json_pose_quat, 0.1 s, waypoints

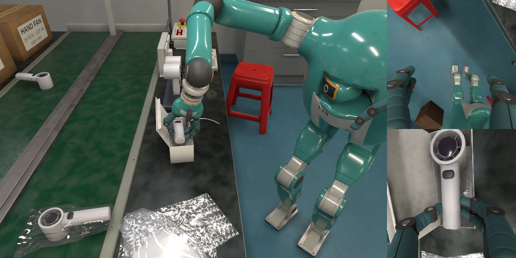R 574 -311 90, 8 -28 -96, -76 61 -24, 27, tips 0 -23 145, 12 21 147, -12 21 147. L 419 182 275, 0 0 -100, 0 -100 0, 126, tips 0 75 145, 12 -74 147, -12 -74 147. Camera 997 194 637, -54 -56 -63, -72 69 0
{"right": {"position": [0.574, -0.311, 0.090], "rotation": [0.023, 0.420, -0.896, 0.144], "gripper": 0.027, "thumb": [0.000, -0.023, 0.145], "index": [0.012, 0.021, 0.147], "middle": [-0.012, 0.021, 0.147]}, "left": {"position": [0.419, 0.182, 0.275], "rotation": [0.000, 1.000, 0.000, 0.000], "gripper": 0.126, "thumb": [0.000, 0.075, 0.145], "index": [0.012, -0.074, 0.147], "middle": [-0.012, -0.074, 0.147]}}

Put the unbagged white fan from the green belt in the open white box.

{"right": {"position": [0.574, -0.311, 0.079], "gripper": 0.012, "thumb": [0.000, 0.002, 0.135], "index": [0.012, 0.004, 0.140], "middle": [-0.012, 0.003, 0.140]}, "left": {"position": [0.418, 0.182, 0.274]}}
